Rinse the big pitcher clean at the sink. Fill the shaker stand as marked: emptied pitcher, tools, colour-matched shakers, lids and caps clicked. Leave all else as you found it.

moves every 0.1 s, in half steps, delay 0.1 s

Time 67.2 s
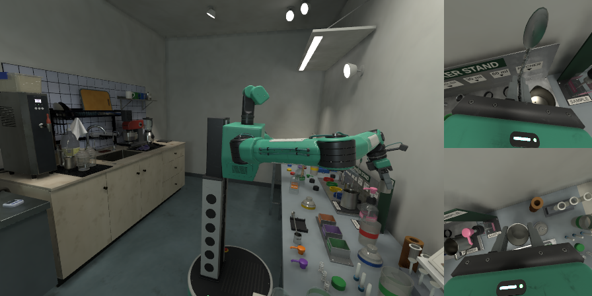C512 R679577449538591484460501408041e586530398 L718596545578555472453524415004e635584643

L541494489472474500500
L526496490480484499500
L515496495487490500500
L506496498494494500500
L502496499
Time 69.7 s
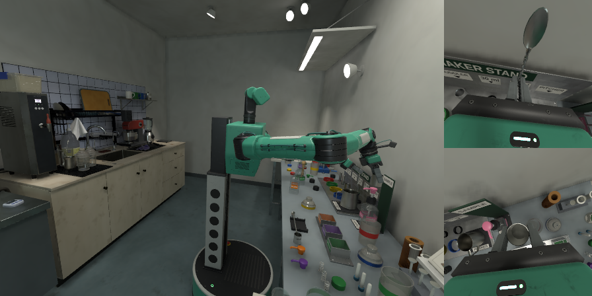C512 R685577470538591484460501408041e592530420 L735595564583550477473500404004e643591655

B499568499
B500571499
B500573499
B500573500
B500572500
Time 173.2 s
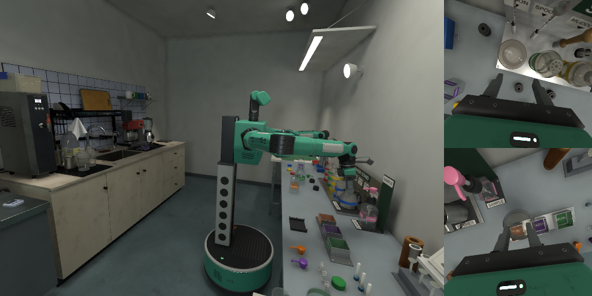C512 R661598481519598492462499408035e563535454 L722600657521598496482500402066e655561733

R542498608502490499500 L466498612500488500500
R542496608502490499500 L465500615500488500500e427478569
R541498606500490500500 L465498615501488502500
R540498605500490500500 L466498612501488502500
R541498606500490500500 L466498612500488500500
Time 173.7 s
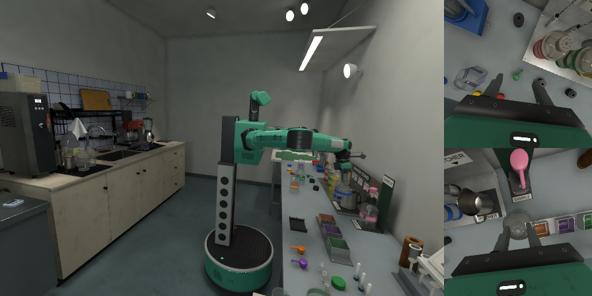C512 R672598510519598494470500405035e584531462 L714601687521598498493500400066e636556753

R541498606501490497500e586488554 L465498613500488500500
R540498605501490497500 L465498613500488500500
R542496604500490500500 L465498613500488500500
R542498604500490500500 L466498610500488500500
R544498603500490500500 L466498610501488502500
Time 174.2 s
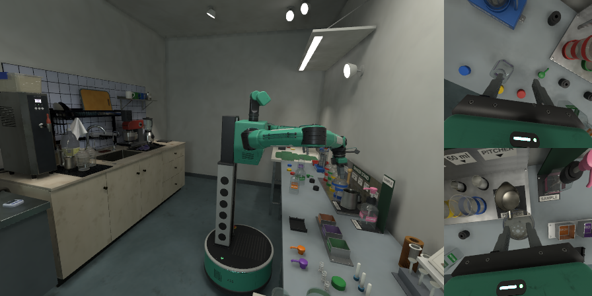C512 R684598538520598495479500402035e606529476 L705601716521598500504499400066e614549765

R543498601501490497500e573500578 L466500610503486501500
R547500600501490497500e567500580 L466506610502486499500
R551498599501490497500 L464510611500488500500
R553498592500490500500 L465516609500488500500
R554496578500490500500 L467526603500486500500e460488506
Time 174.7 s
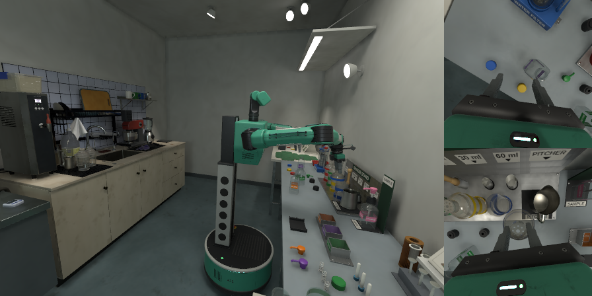C512 R696598565520598497488500401035e624529496 L697602746520598503516499401066e596541770

R560498555501490497500 L472538591502486499500
R564498530501490497500 L474546575502488499500
R560498506 L479562554502490499500
R546496492499496498500 L486576533500492500500
R531498486 L493586515500494500500
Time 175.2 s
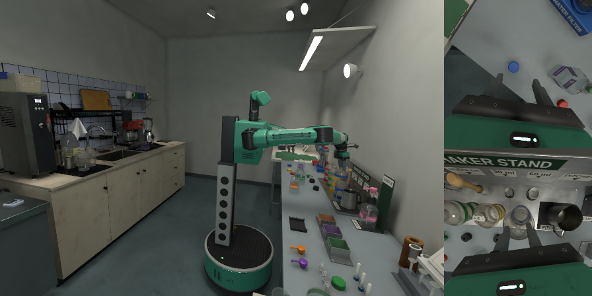C512 R712598578520598499496500400035e634532513 L690614768520598505527500404066e589538771

R518498491500498500500 L495584504502494499500
R509498495500498500500 L496570499
L495552498500496500500
L497534497
L497522499
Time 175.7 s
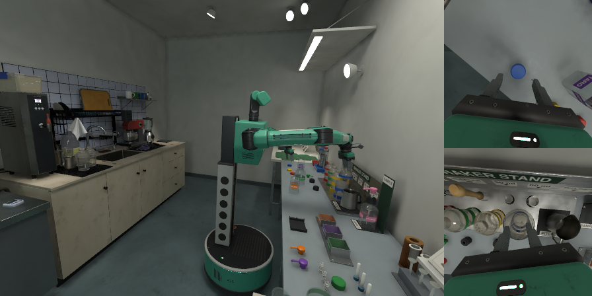C512 R718598577520598499498500400035e636533516 L690634770519598506531500405066e594540770

L497510499
L499502498
hold
hold
hold
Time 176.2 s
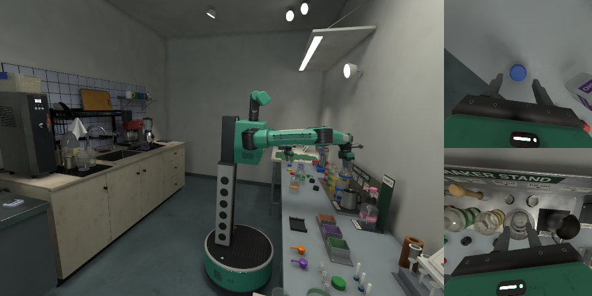C512 R718598576520598499497500400035e635533516 L690638770519598506532500405066e596541770

hold
hold
R496498495 L496496495
hold
hold
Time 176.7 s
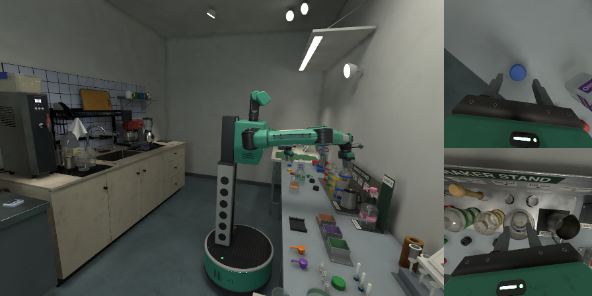C512 R718598576520598499497500400035e635533515 L690638770519598506532500405066e596541770

hold
hold
R487514500 L510520503
R478528499 L520542508
R477538500 L515550505
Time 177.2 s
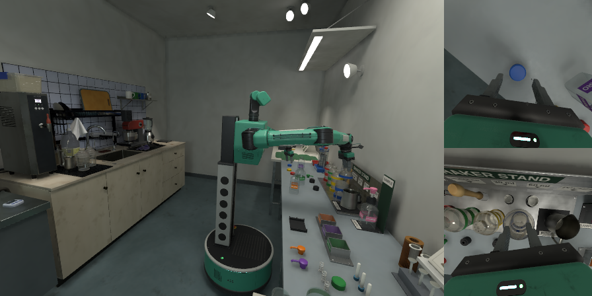C512 R717599576521598499497500400035e635534515 L690639770519598506532500405066e597541770

R479534501 L503540503
R483532500 L497526499
R491528499 L497516499
R497526499 L497508499
R499524498 L497502499502500499466
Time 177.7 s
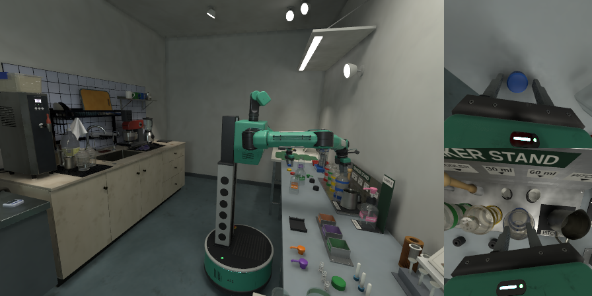C512 R713608576521598499497500400035e635538512 L693649771519598506532500405066e603545769

R497522499
R497524499
R497530499
R497532499
R497534499
